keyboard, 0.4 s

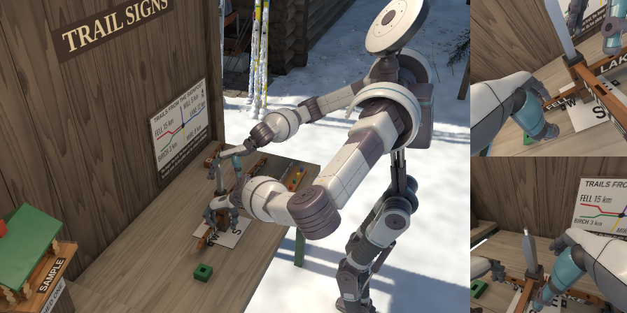R -76 1106 1482, -23 86 -45, -90 -1 44, 117, tips 21 -13 152, 29 128 154, 6 121 155. L -83 1193 1304, -1 100 0, 93 1 -35, 63, tips 22 -16 153, 30 -99 155, 6 -99 155. Base. Camera 1347, -2 56 83, 100 3 0

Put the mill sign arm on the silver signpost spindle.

R> a2 f4 w14 x8 thumb 0 6 1 index 0 -9 0 middle 0 -9 0 L> x1
